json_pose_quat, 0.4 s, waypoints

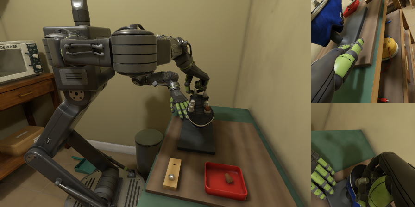R 497 -71 155, 0 0 -100, 92 40 0, 4, tips 17 33 106, 18 60 108, 6 44 64, -10 42 58, -22 42 52. L 430 38 -4, 5 -15 -99, -30 94 -16, 28, tips 56 -104 74, 26 -141 101, 4 -153 102, -18 -145 97, -40 -123 85. Base. Camera 364 -771 400, -5 92 -38, 100 5 -2
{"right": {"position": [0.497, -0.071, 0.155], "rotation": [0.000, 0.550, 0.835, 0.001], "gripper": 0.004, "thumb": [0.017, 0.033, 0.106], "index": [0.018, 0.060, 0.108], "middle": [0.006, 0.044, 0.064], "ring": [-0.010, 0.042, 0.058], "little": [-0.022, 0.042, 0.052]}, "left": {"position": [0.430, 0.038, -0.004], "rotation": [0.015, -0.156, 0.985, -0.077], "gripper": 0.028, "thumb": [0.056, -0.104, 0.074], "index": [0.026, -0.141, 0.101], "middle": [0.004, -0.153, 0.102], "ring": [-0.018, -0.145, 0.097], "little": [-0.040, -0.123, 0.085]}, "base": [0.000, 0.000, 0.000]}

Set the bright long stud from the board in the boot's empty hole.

{"right": {"position": [0.498, -0.071, 0.159], "rotation": [-0.001, 0.536, 0.844, 0.000], "gripper": 0.006, "thumb": [0.017, 0.031, 0.106], "index": [0.018, 0.062, 0.108], "middle": [0.006, 0.045, 0.065], "ring": [-0.010, 0.041, 0.058], "little": [-0.021, 0.042, 0.052]}, "left": {"position": [0.427, 0.042, -0.016], "rotation": [0.001, -0.156, 0.987, -0.042], "gripper": 0.013, "index": [0.026, -0.143, 0.097], "middle": [0.005, -0.129, 0.122]}}
